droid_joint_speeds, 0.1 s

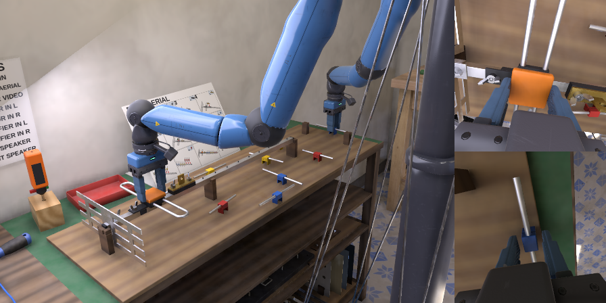R joints 39 27 52 0 -79 -37, 468 -529 42, 0 0 -100, -4 -100 0, 36. L joints 27 14 85 0 -99 -28, 472 418 122, 0 0 -100, -1 -100 0, 56. Torso joints 829. Base. Camera -415 1012 666, 65 -66 -38, -72 -69 -4

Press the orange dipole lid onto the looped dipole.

[-0.01, 0.02, -0.04, 0.00, 0.02, 0.01, 0.62, 0.00, 0.00, 0.00, 0.00, 0.00, 0.00, 0.51, 0.000, 0.000, 0.000, 0.00]
